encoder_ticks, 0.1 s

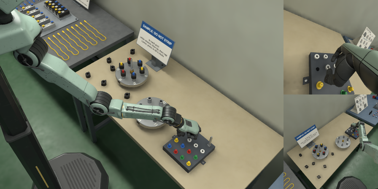R joints 41 38 56 10 -58 -17, 668 -447 942, 0 0 -100, 89 -45 0, 17, tips 22 31 129, 23 82 131, 8 52 89, -13 49 79. Torso joints 768. Base. Camera -11 -1095 2328, 33 56 -75, 86 -51 0
2516,2478,2688,2164,1387,1858,17,22,31,129,23,82,131,8,52,89,-13,49,79,768,0,0,2048

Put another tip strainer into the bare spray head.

2520,2511,2583,2177,1468,1840,17,23,31,129,23,82,131,8,52,89,-13,49,79,768,0,0,2048
